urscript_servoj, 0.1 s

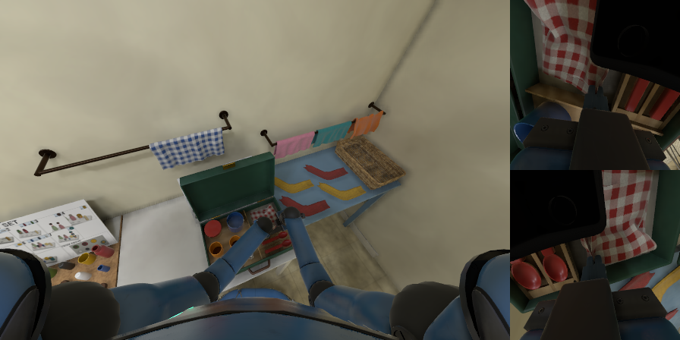R joints -9 3 78 4 -67 -104, 511 -137 52, 21 10 -97, 90 36 23, 2. L joints -39 10 69 -13 -70 -25, 466 -24 51, 22 6 -97, -90 -36 -23, 2. Torso joints 841. Base. Head 0 50. Camera 151 0 982, 62 0 -78, 0 -100 0
servoj([-0.1536, 0.0474, 1.3656, 0.0742, -1.1646, -1.8209]) # right
rq_move(248) # right
servoj([-0.6852, 0.1668, 1.2076, -0.2194, -1.2286, -0.4447]) # left
rq_move(248) # left
set_torso([0.841])
set_base([0.000, 0.000, 0.0000])
set_head([0.0017, 0.8737])

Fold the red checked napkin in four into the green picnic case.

servoj([-0.1549, 0.0487, 1.3466, 0.0580, -1.1946, -1.8137]) # right
rq_move(254) # right
servoj([-0.6883, 0.1723, 1.1838, -0.1714, -1.2354, -0.4526]) # left
rq_move(255) # left
set_base([0.000, 0.000, 0.0002])
set_head([-0.0006, 0.8737])
